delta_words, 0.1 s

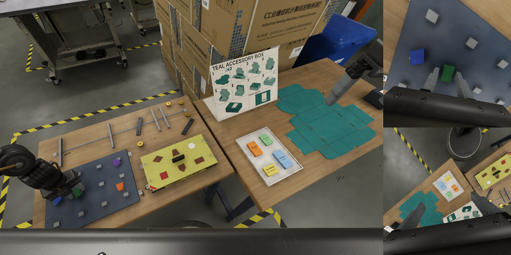R 362 259 261, 0 100 0, -100 0 0, 110. L -480 724 190, 0 100 0, 74 0 67, 38. Base. Head 0 54. Camera 743, 0 81 58, 100 0 0

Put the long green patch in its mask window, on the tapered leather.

R right 0 L right 0 tipaway 0 close 19 B500500500
